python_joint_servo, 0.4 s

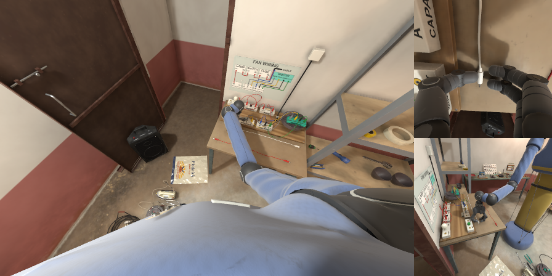R joints 23 3 -9 73 67 -100 145, 805 -266 789, 2 6 -100, -91 41 0, 17, tips 0 -20 158, 15 19 160, -15 19 160. Torso joints 933. Base. Camera 125 -10 1735, 53 -4 -84, -8 -100 0
arm.servo_j([0.406, 0.049, -0.162, 1.279, 1.177, -1.746, 2.524])
arm.gripper.move(0.017)
arm.move_thumb(0.000, -0.020, 0.158)
arm.move_index(0.015, 0.019, 0.160)
arm.move_middle(-0.015, 0.019, 0.160)
torso.move(0.933)
base.move(0.000, 0.000, 0.000)

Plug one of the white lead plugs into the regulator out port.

arm.servo_j([0.406, 0.052, -0.160, 1.275, 1.176, -1.750, 2.524])
arm.gripper.move(0.019)
arm.move_thumb(0.000, -0.022, 0.159)
